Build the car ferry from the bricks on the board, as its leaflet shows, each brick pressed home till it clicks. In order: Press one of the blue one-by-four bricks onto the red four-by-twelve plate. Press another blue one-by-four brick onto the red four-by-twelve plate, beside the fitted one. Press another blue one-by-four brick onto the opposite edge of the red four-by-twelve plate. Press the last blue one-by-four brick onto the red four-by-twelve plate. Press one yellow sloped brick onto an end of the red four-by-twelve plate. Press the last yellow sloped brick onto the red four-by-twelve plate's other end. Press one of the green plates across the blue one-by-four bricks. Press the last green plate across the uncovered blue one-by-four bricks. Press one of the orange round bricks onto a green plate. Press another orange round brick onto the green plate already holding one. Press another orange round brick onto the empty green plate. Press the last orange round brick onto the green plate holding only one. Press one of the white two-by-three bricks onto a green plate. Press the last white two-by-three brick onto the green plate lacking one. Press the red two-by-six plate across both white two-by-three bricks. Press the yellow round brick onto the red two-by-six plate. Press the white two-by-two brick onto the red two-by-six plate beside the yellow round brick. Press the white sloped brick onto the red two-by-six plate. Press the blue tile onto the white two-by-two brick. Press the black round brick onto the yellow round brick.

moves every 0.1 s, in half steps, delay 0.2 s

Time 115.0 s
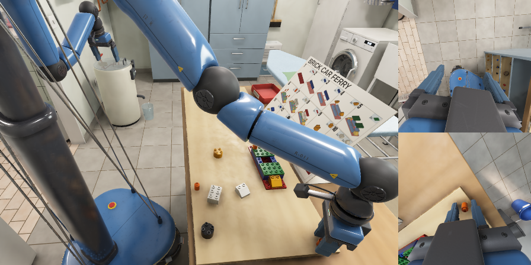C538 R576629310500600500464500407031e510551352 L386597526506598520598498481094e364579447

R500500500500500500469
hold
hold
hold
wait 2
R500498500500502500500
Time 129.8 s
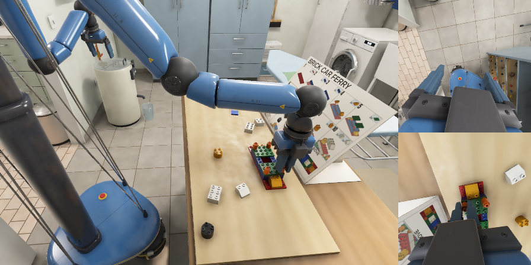C538 R566620361500600500400500492014e489556381 L375597540508598520596498473094e346579464

R500502504
hold
R502502502
R504502500
R502504498
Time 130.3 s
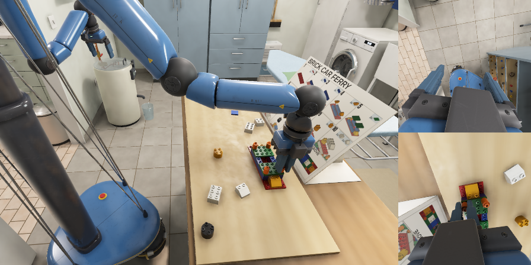C538 R566620361500600500400500492014e489557381 L375597540508598520596498473094e346579464

hold
R500508498
R498512500
R498512500
hold
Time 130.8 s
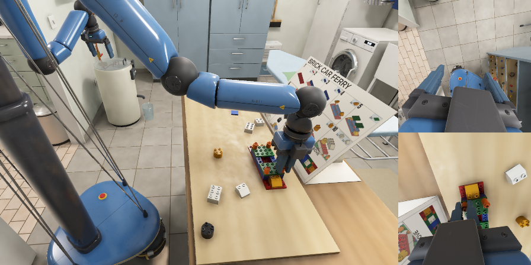C538 R566621361500600500400500492014e489556381 L375597540508598520596498473094e346579464

R498508500
R498504500
hold
hold
hold
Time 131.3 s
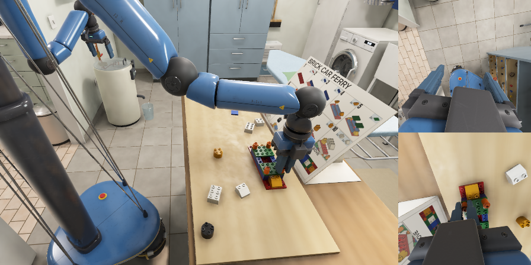C538 R566621361500600500400500492014e489556381 L375597540508598520596498473094e346579464

R500500500
hold
hold
hold
R500500500500500500533
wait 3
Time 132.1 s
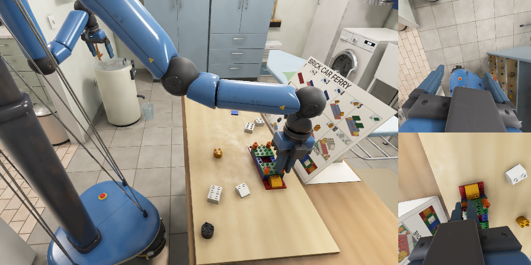C538 R566621361500600500400500492014e489556381 L375597540508598520596498473094e346579464

hold
hold
R498494500
R496484500
R486470495500502500500
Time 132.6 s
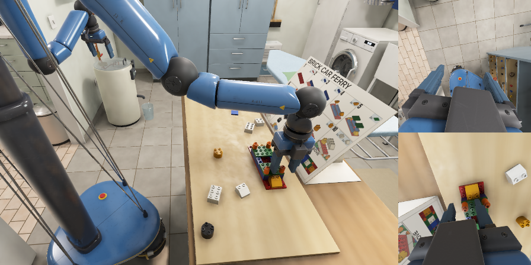C538 R566621361500600500400500492047e489556381 L375597540508598520596498473094e346579464

R461448486500508500500
R429438476500514500500
R398450464500522500500
R376480456500526502500
R369518454500526502500
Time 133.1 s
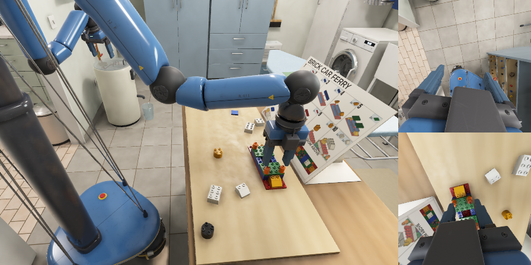C538 R555609357500600500400500500047e481562381 L376597540508598520596498473094e346579464

R371548454500526502500
R380568459500526502500
R402568466500520502500
R437546478500512500500
R469524490500506500500
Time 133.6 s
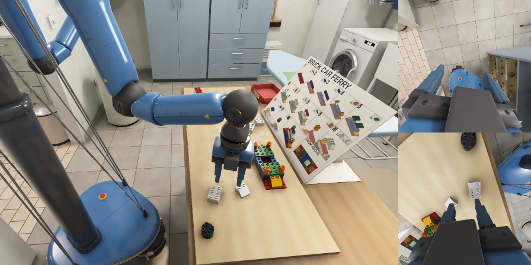C538 R520619346500600500403500524047e454575384 L375597540508598520596498473094e346579464

hold
R498502498
hold
R500500500
R500496500500500500513
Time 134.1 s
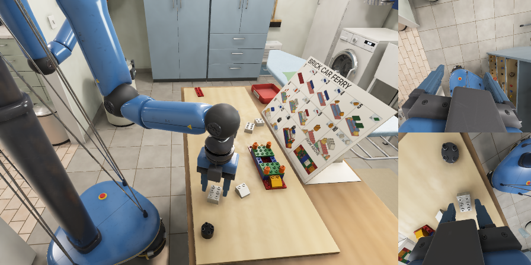C538 R514623344500600500404500528047e447577386 L375597540508598520596498473094e346579464

R500490500
R500486500
R500490500
R500494500
hold
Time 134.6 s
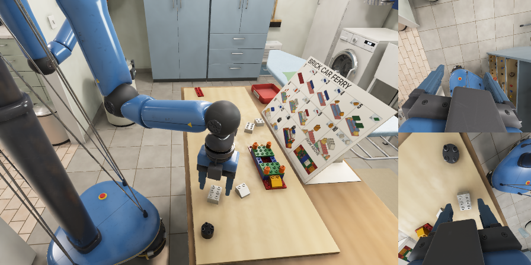C538 R514621344500600500404500528060e448577386 L375597540508598520596498473094e346579464

hold
R500520502500502500487
R500540504
R500538502
R500526500
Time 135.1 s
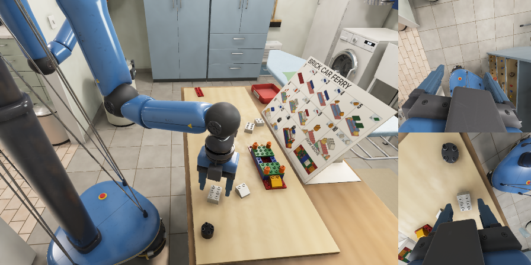C538 R514624344500600500404500529060e448577386 L375597540508598520596498473094e346579464

R500514500
hold
hold
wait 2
R500500500500502500460
R500500500500502500460
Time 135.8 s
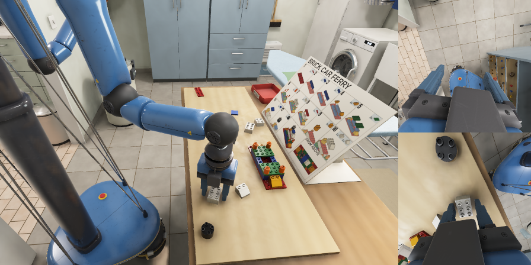C538 R514629344500600500404500529047e447577386 L375597540508598520596498473094e346579464

R498500500500500500460
hold
R500500500500500500463
hold
R504492502500498500500
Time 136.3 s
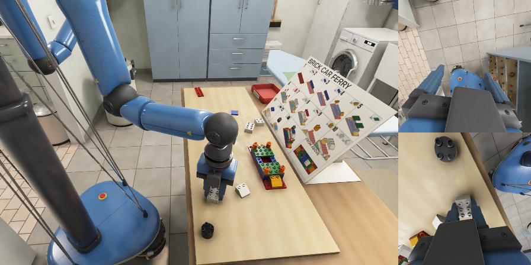C538 R514629344500600500404500529030e447577386 L375597540508598520596498473094e346579464

R511482509
R532462526500492500500
R559440550500484500500
R580428569500480502500
R591434578500478502500
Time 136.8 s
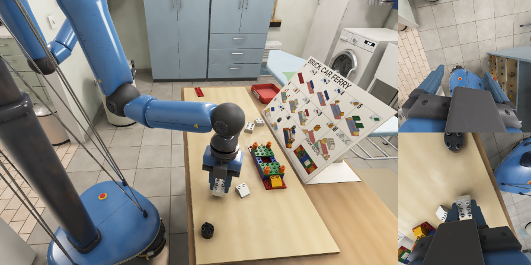C538 R522621350500600500403500523030e451576386 L375597540508598520596498473094e346579464

R597452582500476500500
R599476584502476498500
R593496578502476498500
R586510573502478500500
R567516556500484500500
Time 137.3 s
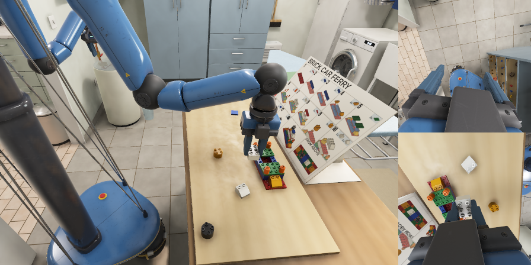C538 R548610372499600499400499500030e472569388 L375597540508598520596498473094e346579464

R540518532500490498500
R517514515
hold
R498502498
hold
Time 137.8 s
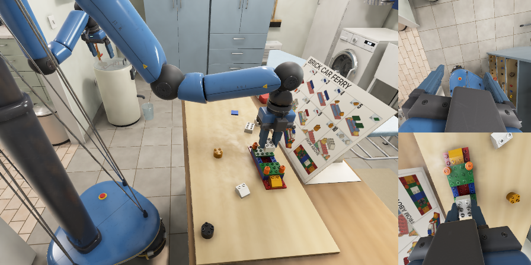C538 R559614381500600500400500492030e480564390 L375597540508598520596498473094e346579464

hold
hold
R500512500500498500500
R498524500500496500500
R498522500
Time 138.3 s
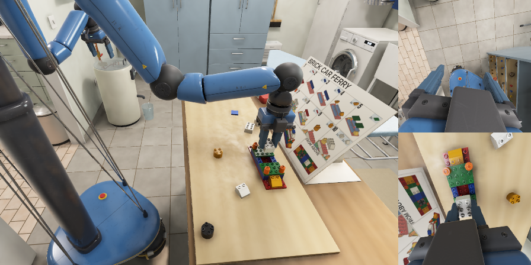C538 R559615381500600500400500491030e480565390 L375597540508598520596498473094e346579464

R498514498
R500510498
R500506500
R500504500
R500504500
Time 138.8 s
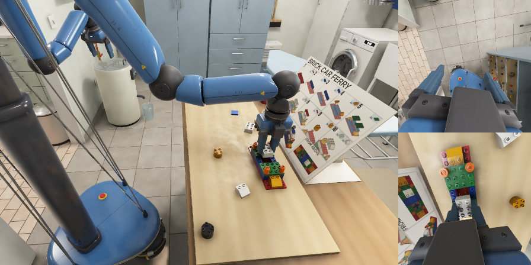C538 R558619381500600500401500490030e479565390 L375597540508598520596498473094e346579464

R500504500
R500504500
R500508500
R500516500
R500520500
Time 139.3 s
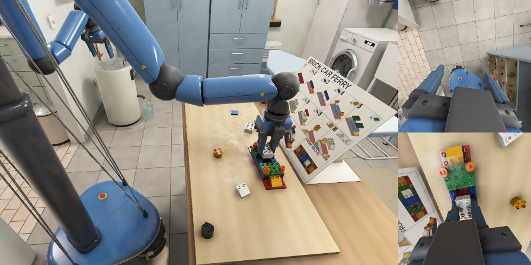C538 R558620381500600500401500490030e479565390 L375597540508598520596498473094e346579464

R500518500
R500510500
R500504500
R500502500
hold
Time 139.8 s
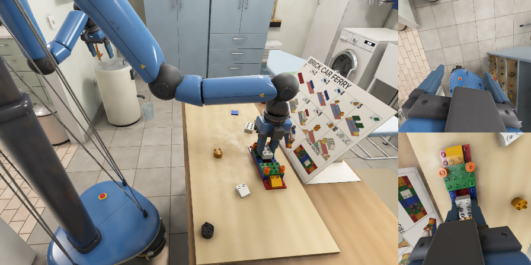C538 R558621381500600500401500490030e479565390 L375597540508598520596498473094e346579464

R498502500
hold
R498502500500500500517
hold
hold
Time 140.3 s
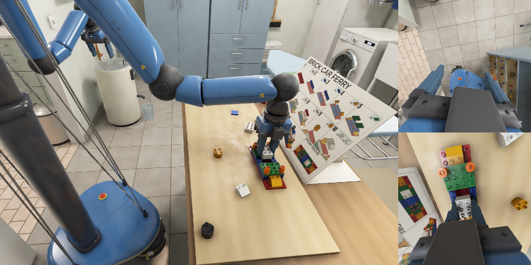C538 R558621381500600500401500490030e479565390 L375597540508598520596498473094e346579464

hold
R500496500
R500486500
R500476502
R499472510500502500500
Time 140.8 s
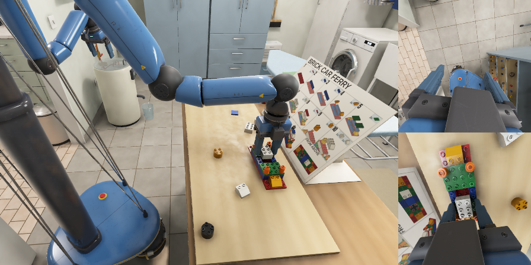C538 R558620381500600500401500490047e479565390 L375597540508598520596498473094e346579464

R498472526500508502500
R496482560500520500500
R494494594500530500500
R491502618500536500500
R490506626500540500500
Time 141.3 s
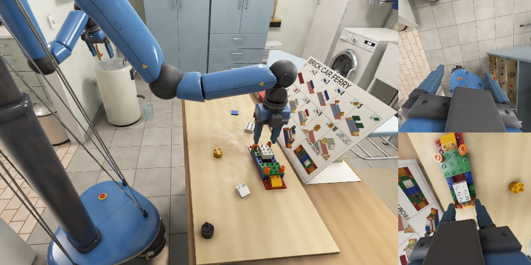C538 R558615391500600500400500501047e479565393 L375597540508598520596498473094e346579464

R491524622500540500500
R492540606502534500500
R496538570502522500500
R498526534500512500500
R499512512
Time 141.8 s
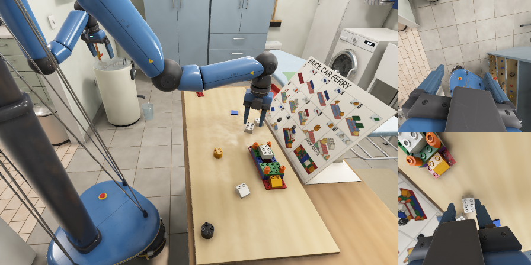C538 R556622423500600499407500536047e478565406 L375597541508598520596498473094e346579464

hold
hold
R500500500
R500502500
R498510502
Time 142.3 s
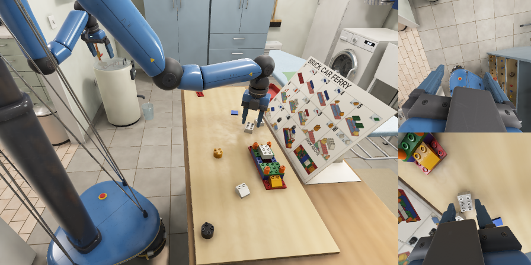C538 R556623425500600499407500538047e478565407 L375597540508598520596498473094e346579464

R496518502
R498524502
R500524500
R498514500
hold
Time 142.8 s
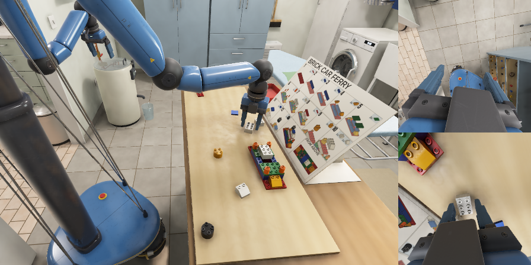C538 R555628425500600499407500538047e478565407 L375597540508598520596498473094e346579464

hold
hold
R500500498502500500460
R500500498502500500460
R500500500500500500460
hold
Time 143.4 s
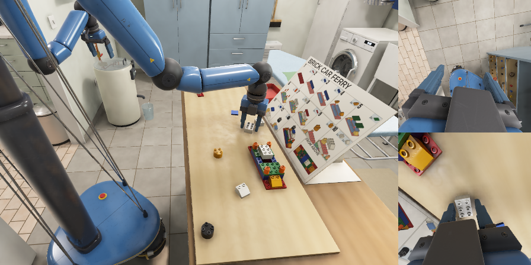C538 R555629425500600500407500538047e477565407 L375597540508598520596498473094e346579464

hold
R500498500500500500467
R500496498
R501488490500498500500
R502474474500494500500
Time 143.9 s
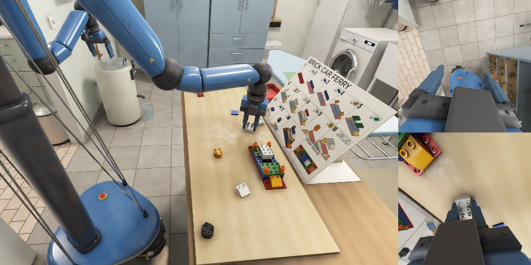C538 R555629425500600500407500538030e478565407 L375597540508598520596498473094e346579464

R505450442500486500500
R508432408500478500500
R509430386500474500500
R509440376500470502500
R512464372498468502500
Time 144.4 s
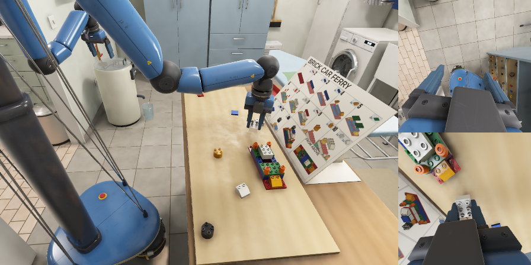C538 R556619413500600500404500528030e477566402 L375597541508598520596498473094e346579464

R512488372498470500500
R511504382500472500500
R510512398500474500500
R506516432498482500500
R504516466498492500500
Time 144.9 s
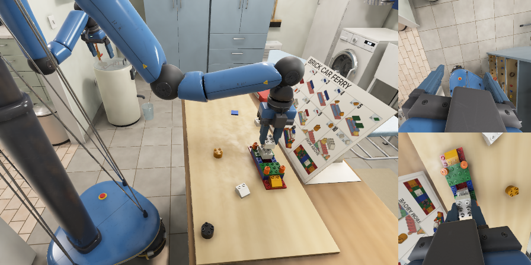C538 R559611379500600501400500499030e481564389 L375597540508598520596498473094e346579464

R501510488
hold
hold
R498500500
R498502500
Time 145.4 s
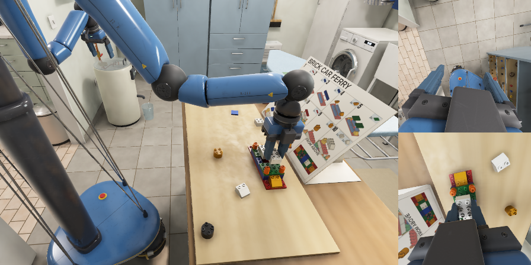C538 R560614368500600500400500491030e482562385 L375597540508598520596498473094e346579464

R500512500500498500500
R500524502
R500522504
R498516504
R498510502
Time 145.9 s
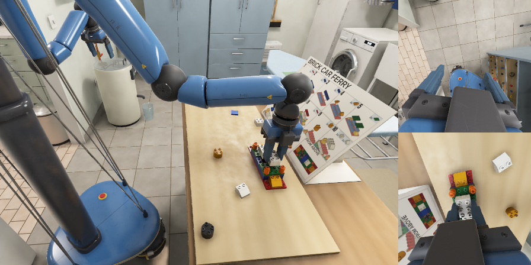C538 R560617369499600500401499490030e482563385 L375597540508598520596498473094e346579464

R500506500
R500504500
R500502500
R500504500
R500504500
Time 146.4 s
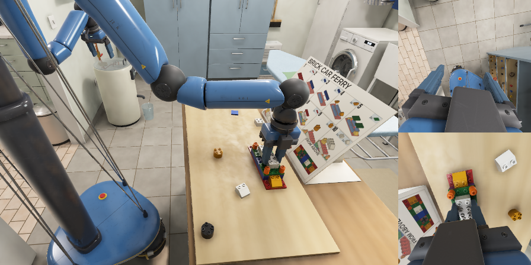C538 R559620369500600500401500490030e481563386 L375597540508598520596498473094e346579464

R500508500
R500514500
R500518500
R500518500
R500510500
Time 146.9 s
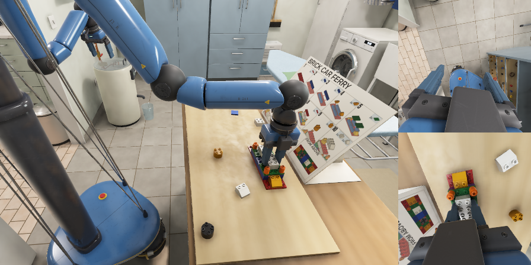C538 R559621369500600500400500490030e482563386 L375597540508598520596498473094e346579464

R500502500
R500500500
hold
R498500500
hold
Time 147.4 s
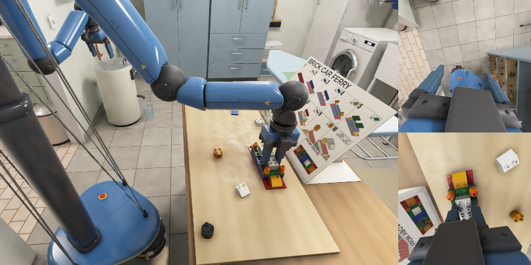C538 R560621369500600500401500490030e481563386 L375597540508598520596498473094e346579464

hold
hold
R500500500500500500517
hold
hold
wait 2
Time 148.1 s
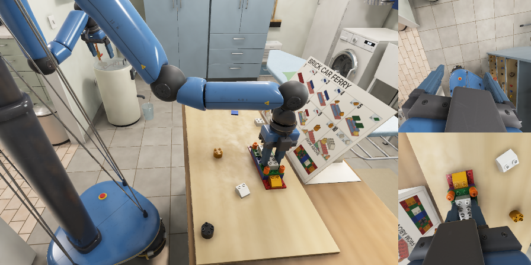C538 R559621369500600500401500490030e481563386 L375597540508598520596498473094e346579464

hold
R500492500
R500480502
R493466516
R484454539500498500500
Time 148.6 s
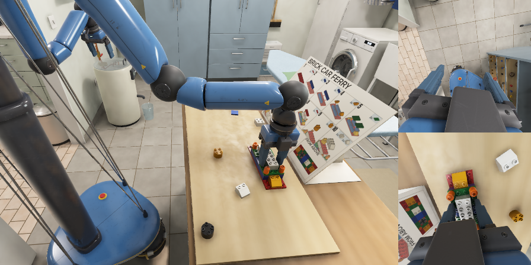C538 R559621369500600500401500490047e481563386 L375597540508598520596498473094e346579464

R472458568
R460478594500498500500
R453494609
R453500615500498502500
R453500617
